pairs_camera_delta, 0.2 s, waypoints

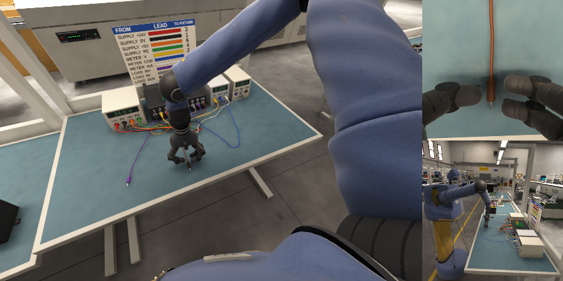R -105 89 738, 2 71 71, 95 -22 20, 22, tips 0 -23 159, 15 22 160, -15 21 160. Base. Head -15 48. Camera 638, 0 -67 -75

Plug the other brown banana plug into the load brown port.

position x=+0 y=+5 z=+6 rotation rx=-0.1 ry=-0.8 rz=-1.3 grip=-1 thumb thumb_x=+0 thumb_y=+0 thumb_z=+0 index index_x=+0 index_y=+0 index_z=+0 middle middle_x=+0 middle_y=+0 middle_z=+0 | base forward=+0 left=+0 turn_left=+0.0
